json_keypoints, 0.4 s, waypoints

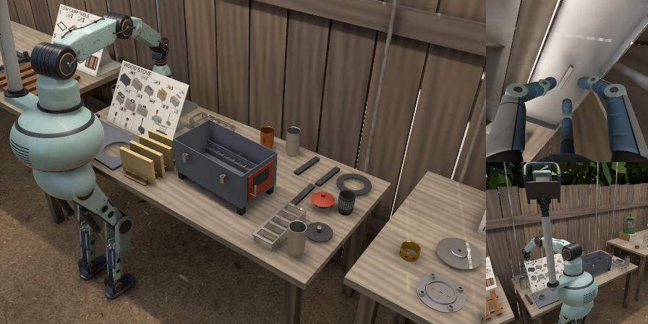R 638 155 722, 0 0 -100, 100 -2 0, 39, tips 0 -28 147, 24 14 146, -24 14 146. Base. Camera -925 -1542 1902, 65 49 -58, 61 -79 0
{"arm": {"points": [637.8, 155.2, 841.8, 608.1, 155.5, 721.8, 667.2, 154.5, 721.7], "thumb": [0.0, -27.6, 146.7], "index": [23.8, 13.9, 146.5], "middle": [-23.8, 13.9, 146.5]}, "base": [0.0, 0.0, 0.000]}

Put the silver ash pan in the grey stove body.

{"arm": {"points": [635.2, 153.6, 799.4, 606.8, 153.5, 679.1, 666.3, 153.0, 679.8], "thumb": [0.0, -27.1, 146.9], "index": [24.0, 14.1, 146.6], "middle": [-24.0, 14.1, 146.6]}, "base": [-0.1, -0.3, 0.000]}
